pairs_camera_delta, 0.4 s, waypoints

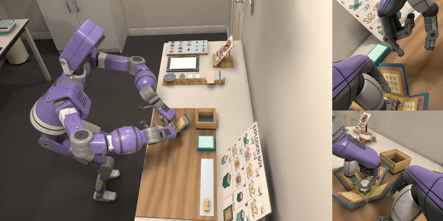R -4 131 1525, -11 38 92, 87 -41 28, 24, tips 15 20 124, 15 74 125, 6 43 74, -10 40 66. L 12 85 1617, 9 70 71, -88 -28 39, 5, tips 15 -33 123, 16 -61 124, 6 -44 73, -10 -40 65. Base. Camera 1269, -10 -70 -71

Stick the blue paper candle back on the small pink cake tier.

R: grip=-1 thumb thumb_x=-1 thumb_y=+0 thumb_z=+0 index index_x=+0 index_y=-1 index_z=+0 middle middle_x=+0 middle_y=+0 middle_z=+0 ring ring_x=+0 ring_y=+0 ring_z=+0 | L: position x=+3 y=+21 z=+22 rotation rx=+0.0 ry=+0.2 rz=+0.2 grip=+4 thumb thumb_x=-1 thumb_y=+3 thumb_z=+1 index index_x=+0 index_y=-3 index_z=+1 middle middle_x=+0 middle_y=+0 middle_z=+1 ring ring_x=+0 ring_y=+0 ring_z=+1
